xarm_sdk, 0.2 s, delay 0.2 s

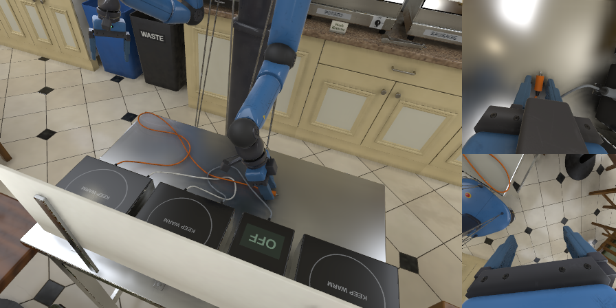R 354 -306 183, 20 -6 -98, 81 -55 20, 94. L 419 381 18, -14 43 -89, 95 31 0, 32. Base. Camera 915 509 680, -60 -33 -73, -54 84 7
right.set_servo_cartesian([353.7, -306.5, 183.4, 168.2, -3.4, 56.2])
right.set_gripper_position(850)
left.set_servo_cartesian([419.2, 381.4, 17.7, 179.9, -26.7, 107.8])
left.set_gripper_position(290)
base.move(0.0, 0.0, 0.0)

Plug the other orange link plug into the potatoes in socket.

right.set_servo_cartesian([353.5, -306.5, 183.5, 168.2, -3.4, 56.2])
left.set_servo_cartesian([419.1, 381.3, 17.7, 179.9, -26.7, 107.8])
left.set_gripper_position(0)
base.move(0.1, 0.0, 0.0)
